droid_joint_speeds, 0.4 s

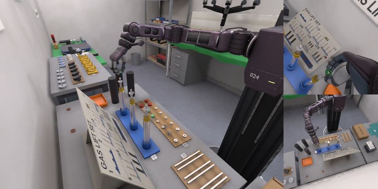R joints 93 64 -82 70 93 -64 -10, 582 -393 275, 0 0 -100, 97 26 0, 17, tips 12 24 104, 20 53 105, 5 54 105, -8 35 49, -18 34 44. Torso joints 649. Base. Camera 775 243 561, -37 -76 -54, -89 45 -2

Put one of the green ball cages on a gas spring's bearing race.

[-0.06, 0.04, 0.00, 0.06, -0.03, 0.10, 0.02, 0.97, 0.000, 0.000, 0.000, 0.000, 0.000, 0.000, 0.000, 0.000, 0.000, 0.000, 0.000, 0.000, 0.000, 0.000, 0.000, 0.000, 0.000, 0.000, 0.000]
